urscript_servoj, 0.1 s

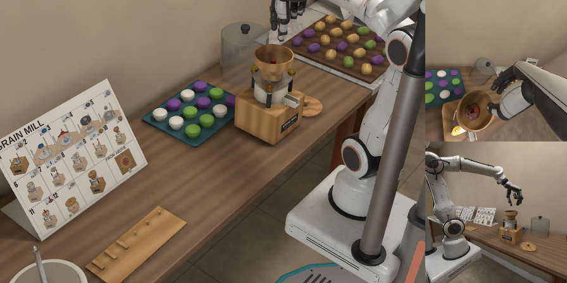R joints 20 -16 110 -35 59 17, 513 -206 357, 5 -2 -100, 71 -71 5, 38, tips 21 37 176, 33 96 178, 9 96 178, -14 57 93, -30 56 84. Torso joints 456. Base. Camera -419 1211 1275, 50 -59 -63, -76 -65 1
servoj([0.3544, -0.2798, 1.9139, -0.6070, 1.0272, 0.2927])
rq_move(184)
set_thumb([0.021, 0.037, 0.176])
set_index([0.033, 0.096, 0.178])
set_middle([0.009, 0.096, 0.178])
set_ring([-0.014, 0.057, 0.093])
set_little([-0.030, 0.056, 0.084])
set_torso([0.456])
set_base([0.000, 0.000, 0.0000])

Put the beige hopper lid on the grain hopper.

servoj([0.4955, -0.1992, 1.8529, -0.3710, 0.9539, -0.0381])
set_thumb([0.021, 0.036, 0.176])
set_middle([0.008, 0.096, 0.178])
set_base([0.000, 0.000, 0.0001])
